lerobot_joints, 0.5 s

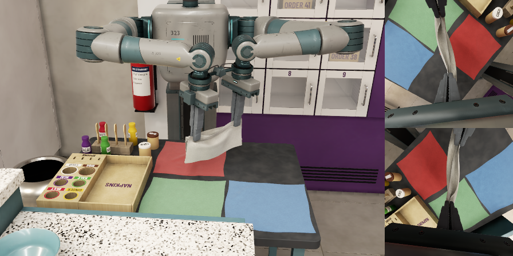R joints 97 10 -95 92 100 -91 -49, 568 26 180, -7 -7 -100, 76 64 -10, 2. L joints 99 43 -96 127 -80 83 34, 457 161 180, -8 -6 -99, -76 -64 10, 2. Torso joints 715. Base. Camera 1724 41 731, -91 -2 -41, -2 100 -1
{"right_j1.pos": 96.7, "right_j2.pos": 10.4, "right_j3.pos": -94.7, "right_j4.pos": 91.7, "right_j5.pos": 99.7, "right_j6.pos": -90.8, "right_j7.pos": -49.1, "right_grip.pos": 2, "left_j1.pos": 98.8, "left_j2.pos": 42.8, "left_j3.pos": -95.9, "left_j4.pos": 127.2, "left_j5.pos": -80.2, "left_j6.pos": 83.1, "left_j7.pos": 33.6, "left_grip.pos": 2, "t1.pos": 715.3, "forward.pos": 0.0, "left.pos": 0.0, "turn_left.pos": 0.0}

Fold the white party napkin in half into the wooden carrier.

{"right_j1.pos": 96.7, "right_j2.pos": 14.0, "right_j3.pos": -95.4, "right_j4.pos": 87.0, "right_j5.pos": 98.6, "right_j6.pos": -94.6, "right_j7.pos": -70.9, "right_grip.pos": 0, "left_j1.pos": 98.5, "left_j2.pos": 31.8, "left_j3.pos": -95.7, "left_j4.pos": 121.2, "left_j5.pos": -79.6, "left_j6.pos": 78.6, "left_j7.pos": 51.9, "left_grip.pos": 4, "t1.pos": 716.2, "forward.pos": -0.1, "left.pos": 0.0, "turn_left.pos": 0.0}
